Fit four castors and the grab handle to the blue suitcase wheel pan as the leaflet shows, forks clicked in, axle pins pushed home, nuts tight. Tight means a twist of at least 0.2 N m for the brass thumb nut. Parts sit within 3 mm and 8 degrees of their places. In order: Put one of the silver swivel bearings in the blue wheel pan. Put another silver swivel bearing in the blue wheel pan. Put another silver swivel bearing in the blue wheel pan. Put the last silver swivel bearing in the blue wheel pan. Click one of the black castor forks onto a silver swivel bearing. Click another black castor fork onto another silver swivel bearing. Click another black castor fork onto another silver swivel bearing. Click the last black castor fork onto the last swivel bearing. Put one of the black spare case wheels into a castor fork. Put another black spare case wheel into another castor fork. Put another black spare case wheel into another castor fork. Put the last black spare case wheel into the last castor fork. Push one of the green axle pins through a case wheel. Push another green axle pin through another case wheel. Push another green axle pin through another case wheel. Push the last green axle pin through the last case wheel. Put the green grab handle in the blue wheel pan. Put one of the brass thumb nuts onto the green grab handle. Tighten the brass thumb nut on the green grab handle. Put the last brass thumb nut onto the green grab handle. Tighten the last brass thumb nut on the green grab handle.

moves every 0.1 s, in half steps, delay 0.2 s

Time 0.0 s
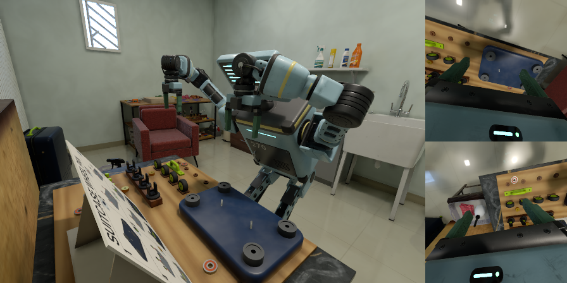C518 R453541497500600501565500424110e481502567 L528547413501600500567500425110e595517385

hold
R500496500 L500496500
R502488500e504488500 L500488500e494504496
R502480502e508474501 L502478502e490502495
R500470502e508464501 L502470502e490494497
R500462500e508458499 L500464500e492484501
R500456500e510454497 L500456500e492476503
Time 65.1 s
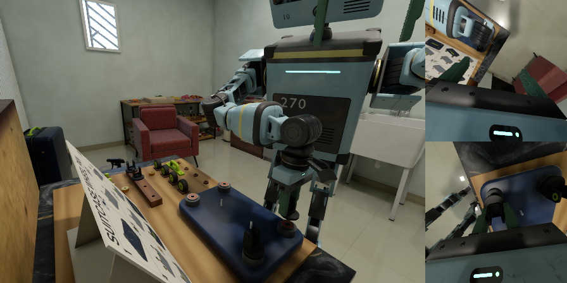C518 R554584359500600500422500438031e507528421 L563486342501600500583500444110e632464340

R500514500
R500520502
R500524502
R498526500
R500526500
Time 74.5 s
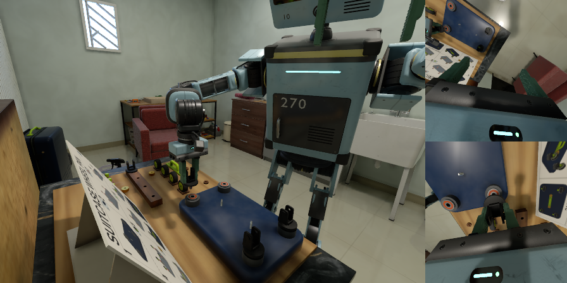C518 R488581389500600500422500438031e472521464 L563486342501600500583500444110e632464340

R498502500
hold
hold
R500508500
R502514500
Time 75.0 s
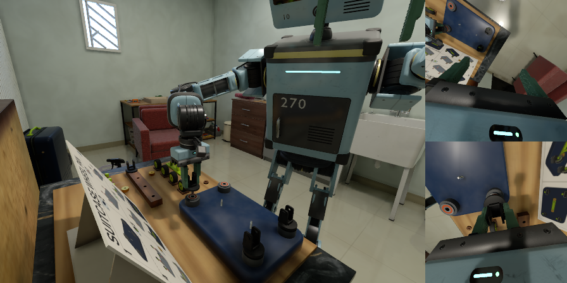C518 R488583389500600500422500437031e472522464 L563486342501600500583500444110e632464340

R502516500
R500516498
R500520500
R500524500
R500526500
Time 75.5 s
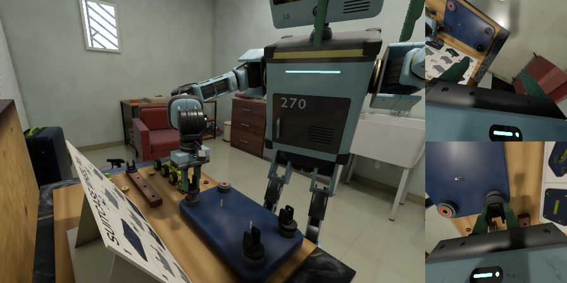C518 R488587388500600500422500437031e473524464 L563486342501600500583500444110e632464340

R500526500
R500522500
R500526500
R500528500
R500530500
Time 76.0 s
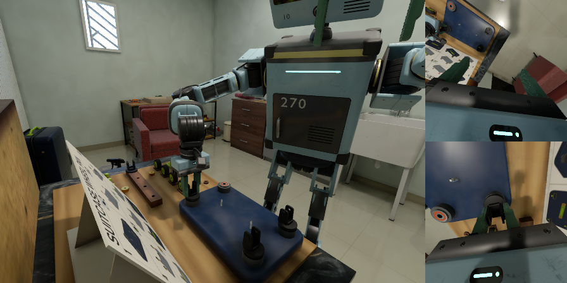C518 R488591388500600500422500437031e474525464 L563486342500600500583500444110e632464340

R500532500
R500530500
R500522500
R500512500
R500504500
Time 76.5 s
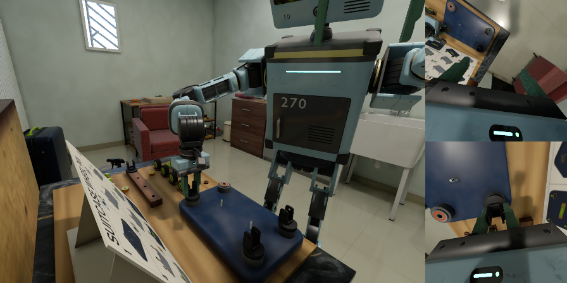C518 R488591388500600500422500438031e474525464 L563486342501600500583500444110e632465340

R500498500
hold
hold
hold
hold
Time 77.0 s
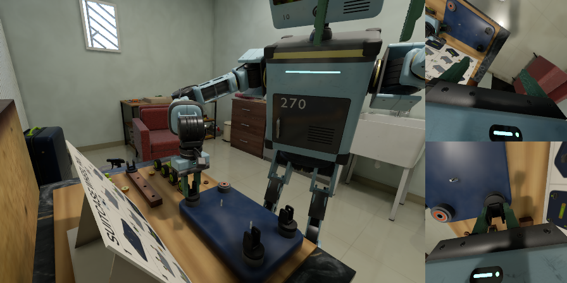C518 R488591388500600500422500438031e474525464 L563486342501600500583500445110e632464340

R500498500500500500514
hold
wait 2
R500498500
R500478500
R500456500
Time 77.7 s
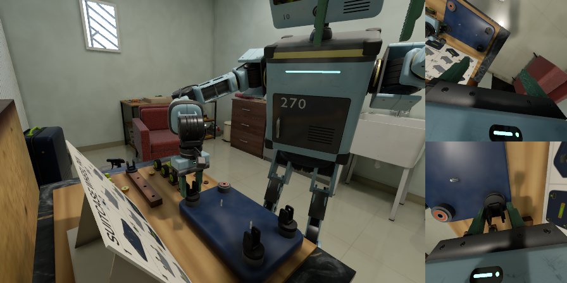C518 R488591388500600500422500438045e474525464 L563486342501600500583500444110e632464340

R496442504
R489436511
R462446531
R436464553
R419482568
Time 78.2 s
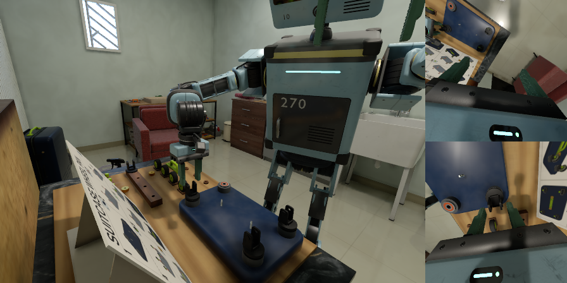C518 R484576391500600500422500438045e471519468 L563486342500600500583500444110e632464340

R411494573
R407506575
R407512575
R409516575e499480562
R409518575
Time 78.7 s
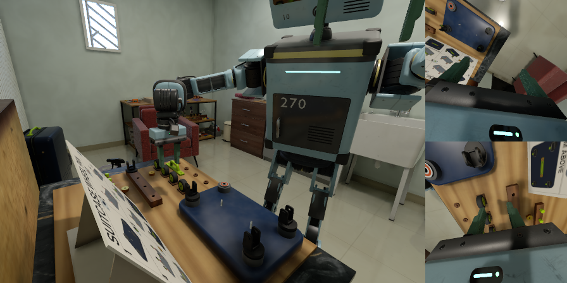C518 R463574409500600500422500438045e467514488 L563486342500600500583500444110e632464340

R407518575
R409522575
R407520575
R409518575
R411520575
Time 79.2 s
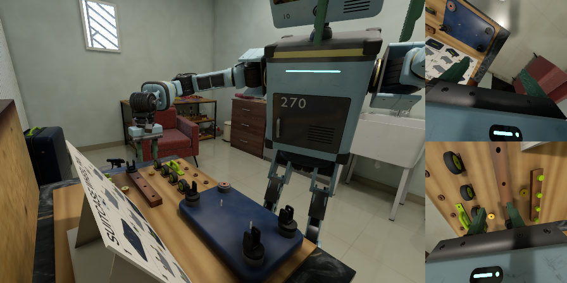C518 R438580430501600500422501438045e468511500 L563486342501600500583500444110e632464340

R415520569
R438524551
R460526533
R481522515
R494516504
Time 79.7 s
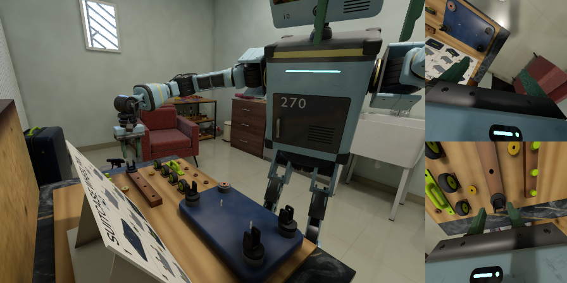C518 R417586447501600500422501438045e469512501 L563486342501600500583500444110e632464340

hold
hold
R500500500
hold
R500502500
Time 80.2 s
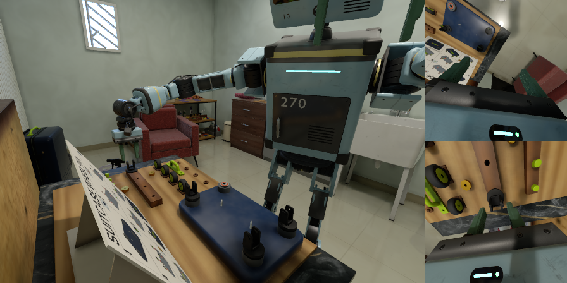C518 R415588448500600500422500438045e469513500 L563486342501600500583500444110e632464340

R500510498
R500522498
R500538500
R498546500
R500544500
R500532500
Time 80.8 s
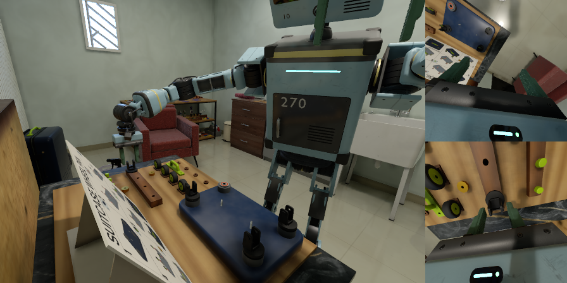C518 R415597448500600500422501438045e469516498 L563486342501600500583500444110e632464340

R500518502
R500508500
hold
hold
R500500500500500500460
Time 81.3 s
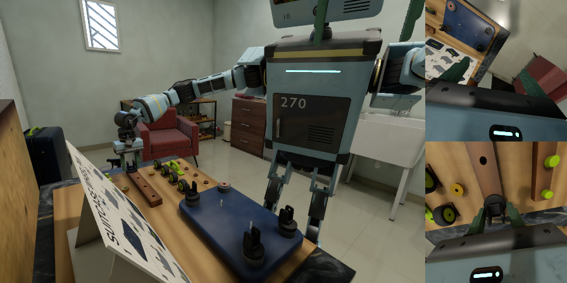C518 R415600448500600500422500438045e469518496 L563486342501600500583500444110e632464340

R500500500500500500460
R500500500500500500460
hold
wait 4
R500480500
R502456500
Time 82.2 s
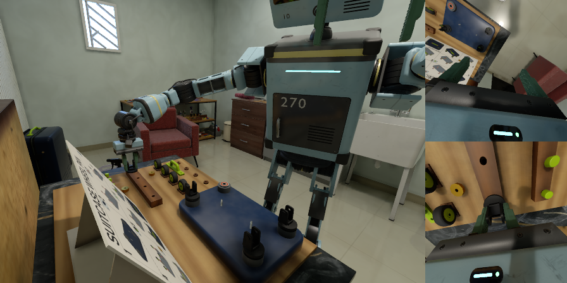C518 R415600448500600500422500438031e469518496 L563486342501600500583500444110e632464340

R515430491
R533416482
R554410470
R575416462
R589430459
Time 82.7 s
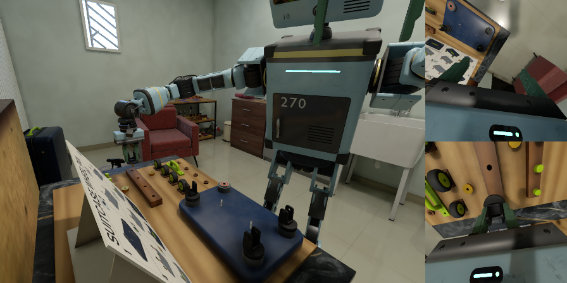C518 R420584445500600500422500438031e469510504 L563486342501600500583500444110e632464340

R599442456e499476514
R605454454
R609464454
R611472454
R613482455
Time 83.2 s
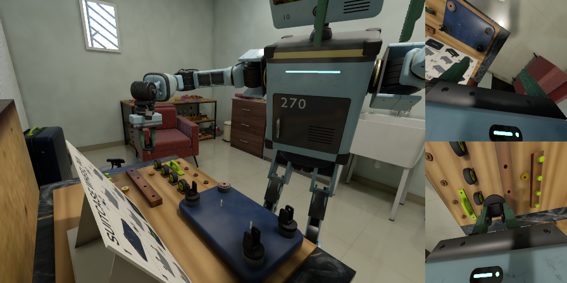C518 R449567432500600500422500438031e469505507 L563486342501600500583500444110e632464340

R617492453
R617500455
R615510457
R615516459e497522438
R613526461e501526432
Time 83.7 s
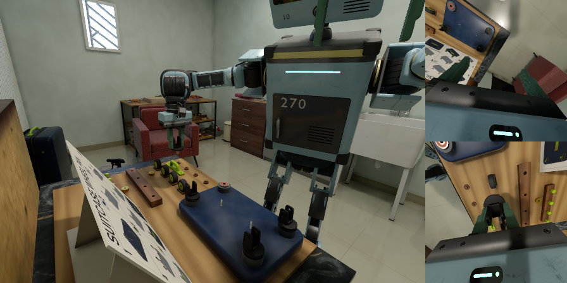C518 R477564422500600500422500438031e467510497 L563486342501600500583500444110e632464340

R610534464
R606548468
R596552469
R571552479
R543544489
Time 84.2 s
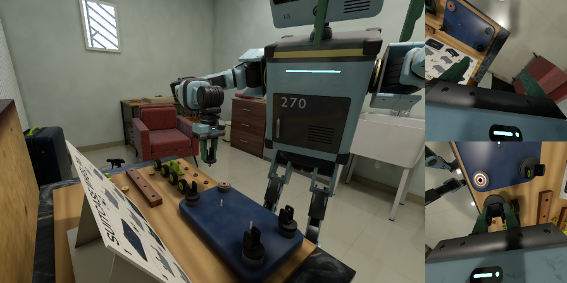C518 R507574412500600501422500438031e470520478 L563486342501600500583500444110e632464340

R518532497
R504520498
R500510498
hold
hold
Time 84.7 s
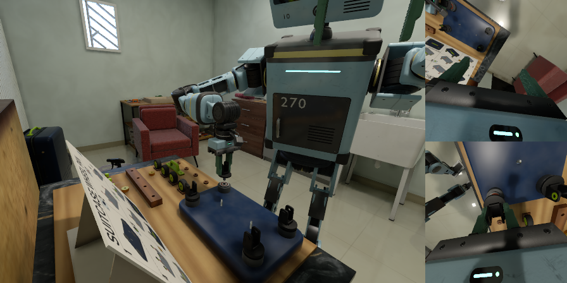C518 R515583409500600500422500438031e472525474 L563486342501600500583500444110e632464340

hold
R498506502
R498514500
R500518500
R502516500
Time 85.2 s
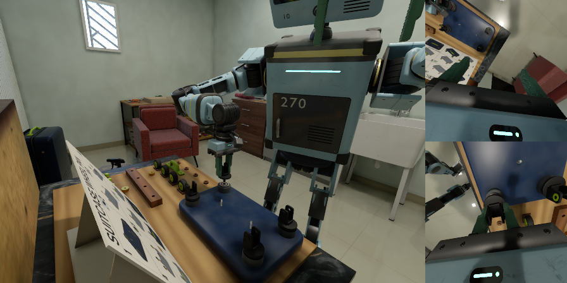C518 R515585410500600500422500438031e472526474 L563486342501600500583500444110e632464340

R500518500
R498522500
R500526500
R500526500
R500522500
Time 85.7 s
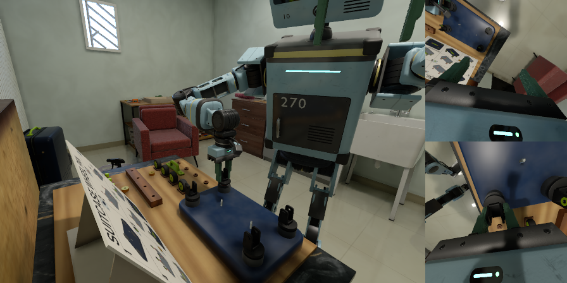C518 R515590410500600500422500437031e473528474 L563486342501600500583500444110e632464340

R500526500
R500530500
hold
R498530500
R498528500
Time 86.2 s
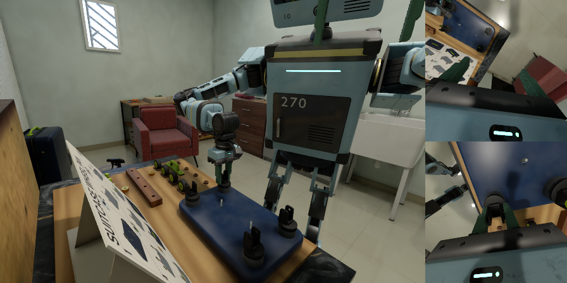C518 R515591409500600500422500437031e473528474 L563486342501600500583500444110e632464340

R498520500
R500510500
R500502500
R500498500
R500496500
hold
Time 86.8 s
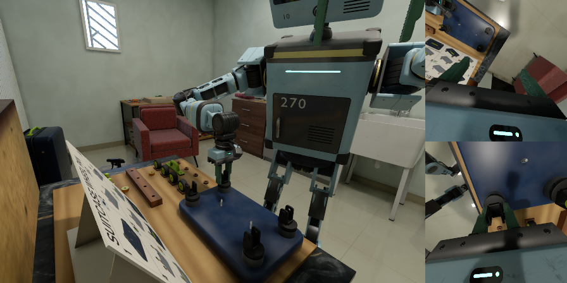C518 R515591409500600500422500437031e473529474 L563486342501600500583500445110e632464340

hold
hold
R500500500
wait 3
R500500500500500500514
hold
hold
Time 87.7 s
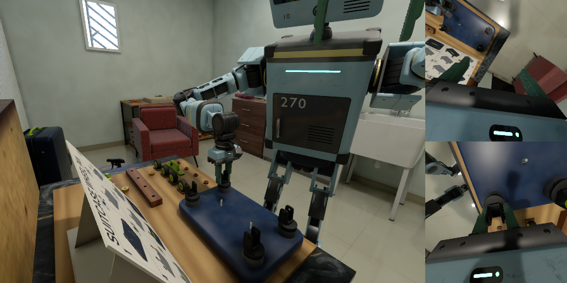C518 R515591409500600500422500437031e473529474 L563486342501600500583500444110e632464340

hold
R500498500
R500480502
R500458502
R498444500
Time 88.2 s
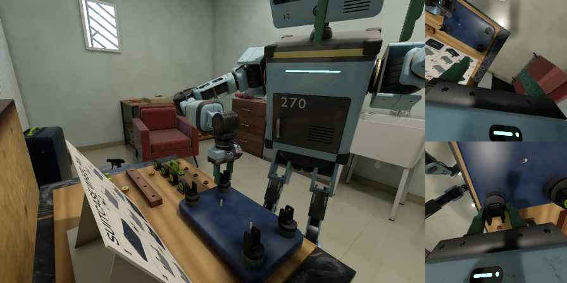C518 R515588410500600500422500437045e473528474 L563486342501600500583500444110e632464340

R492442503
R467456509
R435478515500502500489
R407506523
R394526526
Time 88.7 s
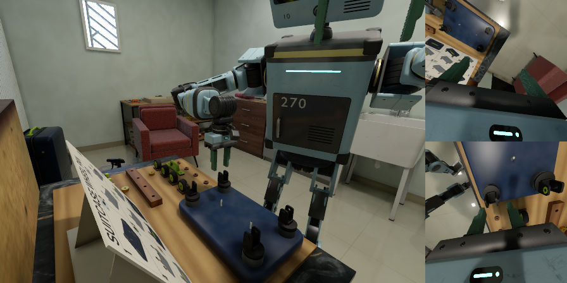C518 R505577412500600500421500438034e470521479 L563486342500600500583500444110e632464340

R390536528
R394538526
R417540520
R449538512
R476532506
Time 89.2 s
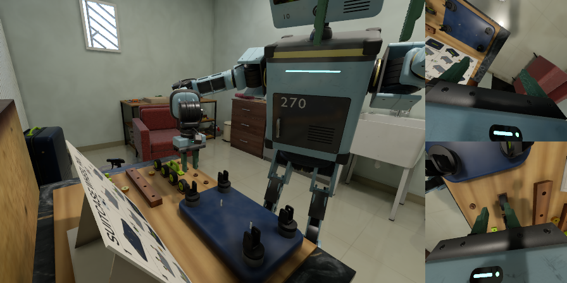C518 R480586418501600500421501438034e469518494 L563486342501600500583500444110e632464340

R492522501
R500510500
R502504500
hold
hold
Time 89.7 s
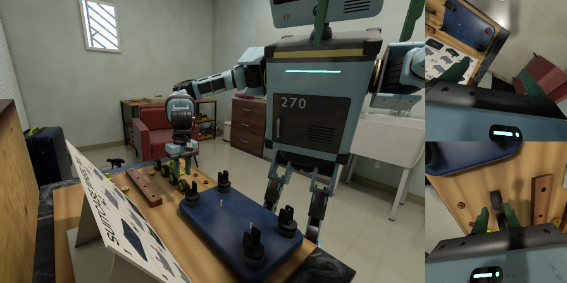C518 R477591419500600500421500438034e469519494 L563486342501600500583500444110e632464340

R500514500
R500526500
R500530500
R500526500
R500518500
R500508500
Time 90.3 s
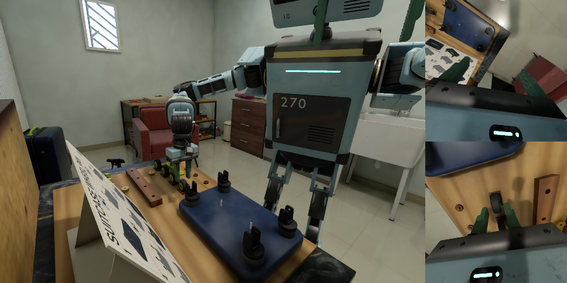C518 R477596418500600500421500438034e470522493 L563486342501600500583500444110e632464340

R500502500
R500502500500500500478
hold
hold
hold
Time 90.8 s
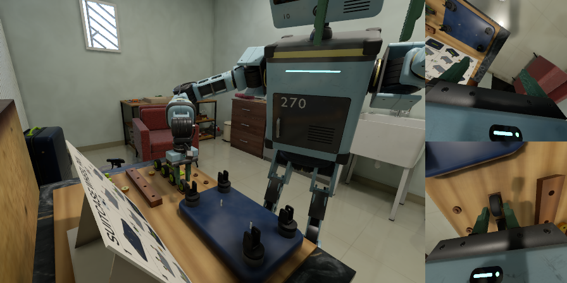C518 R477598419500600500421500438020e470522493 L563486342501600500583500444110e632464340

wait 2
R506480496500500500490e496488494
R513458487
R532438466
R552428444
R565426427
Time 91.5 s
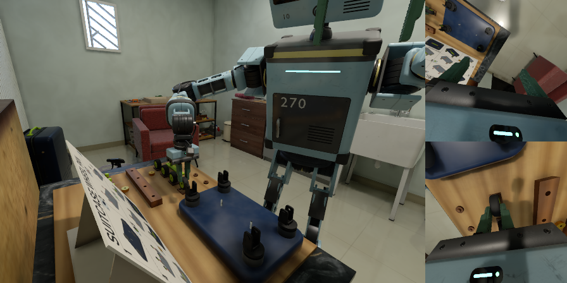C518 R481590415500600500421500438019e469520490 L563486342501600500583500444110e632464340

R570432421
R572440414
R571444408
R569454407
R569460403
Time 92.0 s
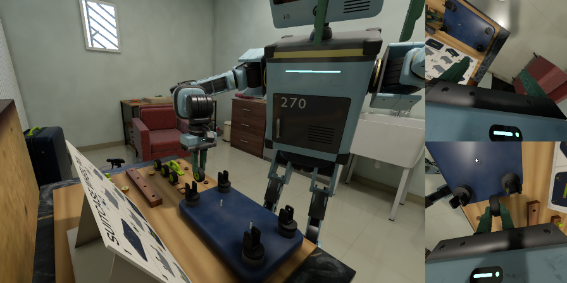C518 R497574396500600500421500438019e472520465 L563486342501600500583500444110e632464340

R568468397
R566476393
R562486391
R556492390
R548498390
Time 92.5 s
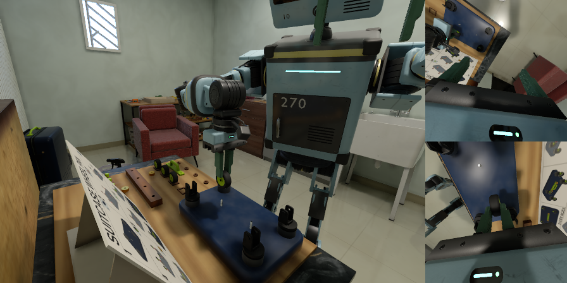C518 R517564365500600501421500438019e486517435 L563486342501600500583500444110e632464340

R540506395
R526516416
R514524441
R504524468
R499520488
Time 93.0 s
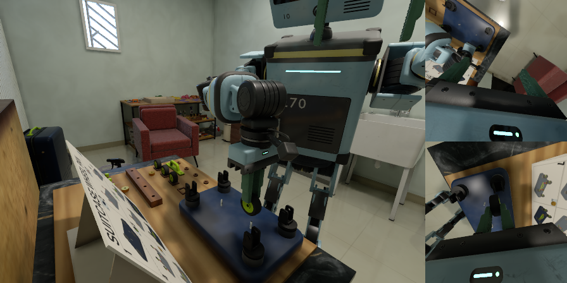C518 R527567340499600501421500438019e508513415 L563486342501600500583500444110e632464340

R496512498
hold
R498502500
hold
hold
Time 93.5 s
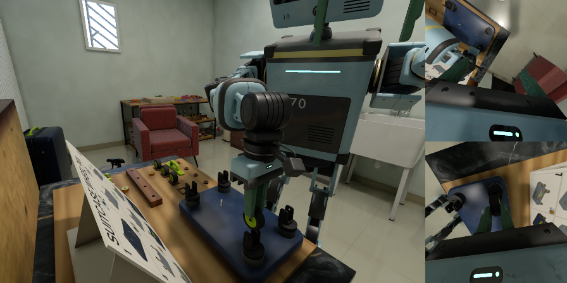C518 R527569339499600500421499438019e510514414 L563486342501600500583500444110e632464340

hold
R500504502
R502510502
R500514500
R500516500
R500522500
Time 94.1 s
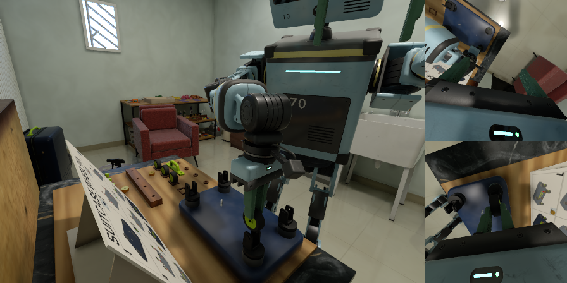C518 R527571339499600500421499438019e510515414 L563486342501600500583500444110e632464340

R500528500
R500530500
R500528500
R500522500
R500512500
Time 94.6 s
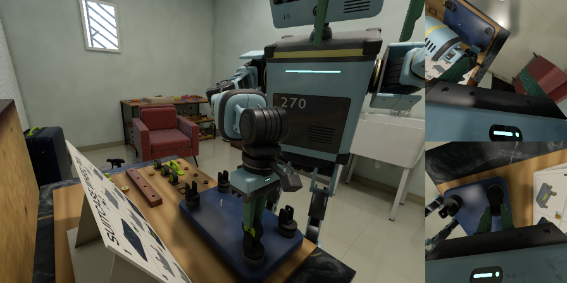C518 R527578339499600500421499438019e512518415 L563486342501600500583500444110e632464340

R500506500
hold
R500500500
hold
R500500500500500500515
hold
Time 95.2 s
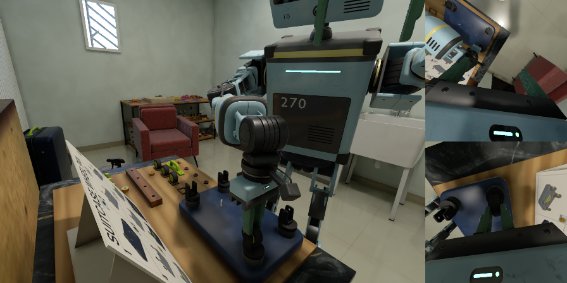C518 R527580339499600500421499438019e512519415 L563486342501600500583500444110e632464340

hold
hold
R500496500
R498480502
R493464511
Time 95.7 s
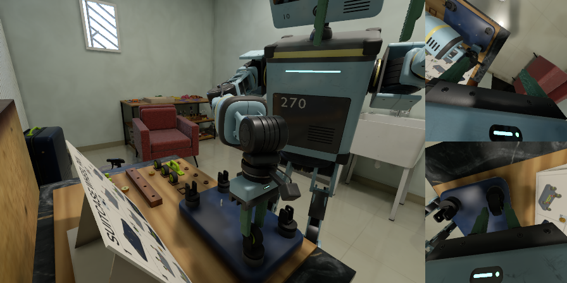C518 R527580339499600500421499438034e512519415 L563486342501600500583500444110e632464340

R475460540
R453470570
R437484593
R430496606
R428504612
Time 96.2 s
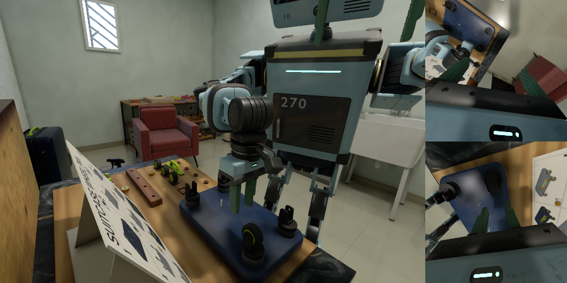C518 R518572352499600499421499438034e495518426 L563486342500600500583500444110e632464340

R428506612
R428510612
R428514612
R430516610502502500500
R430516608
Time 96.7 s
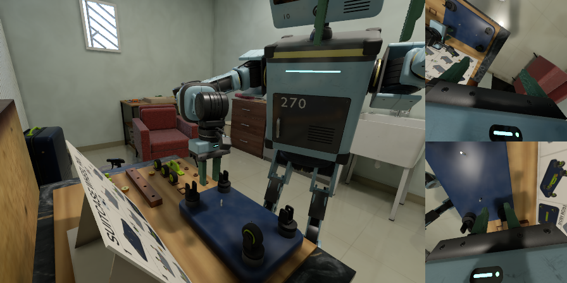C518 R499574382500600499421499438034e475520456 L563486342500600500583500444110e632464340

R430518608
R430520610
R430520608
R430524608
R432530605
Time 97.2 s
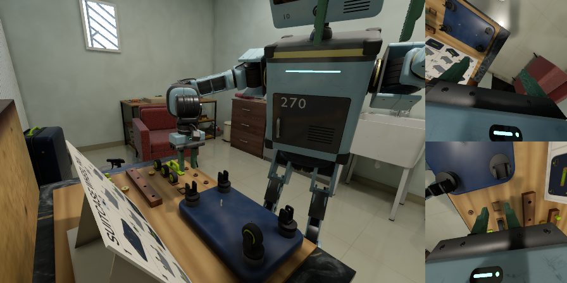C518 R480579412500600500421500439034e468516488 L563486342500600500583500444110e632464340

R437536597
R453538572
R469538544
R486530521
R496520506
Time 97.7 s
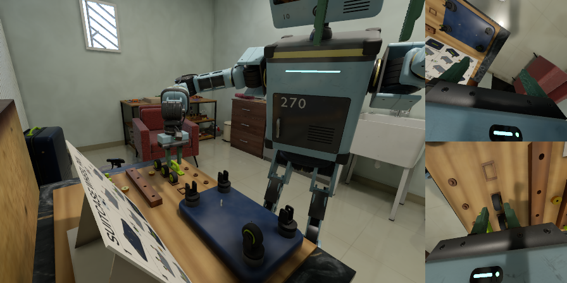C518 R465589434500600500421500439034e470512508 L563486342501600500583500444110e632464340

R500510500
hold
hold
R500514500
R500526498
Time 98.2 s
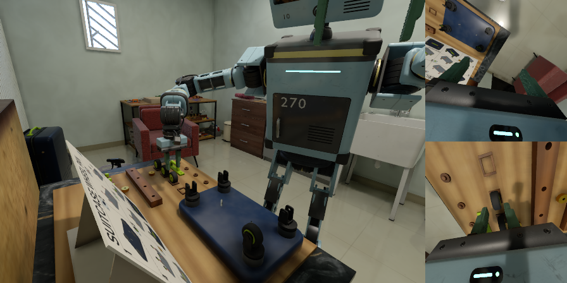C518 R465591434500600500421500439034e470512508 L563486342501600500583500444110e632464340

R500530500
R500526500500498500500
R500518500
R500508500
R500502500
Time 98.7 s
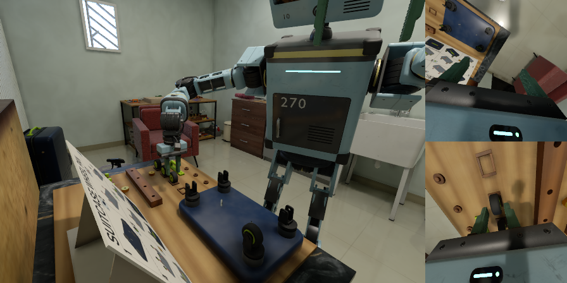C518 R465598434500600500421501438034e470515506 L563486342501600500583500444110e632464340

hold
R500500500500500500478
hold
hold
hold
hold
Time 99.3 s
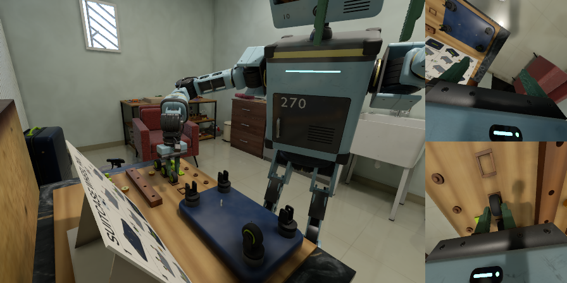C518 R465598434500600500421500438020e470515506 L563486342501600500583500444110e632464340

hold
R504482498500500500490
R513464491
R536452469e493488484
R560452449
R575456436
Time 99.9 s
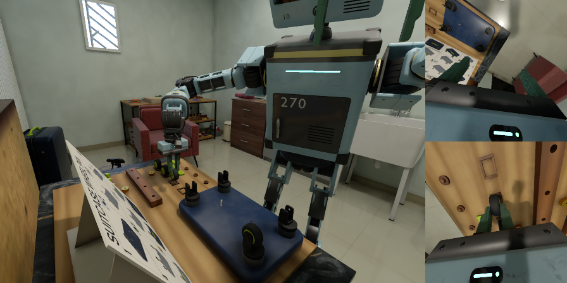C518 R469592431500600500421500438019e470514505 L563486342501600500583500444110e632464340

R583462430
R587466425
R587468425
R587470427
R587470427e511514405
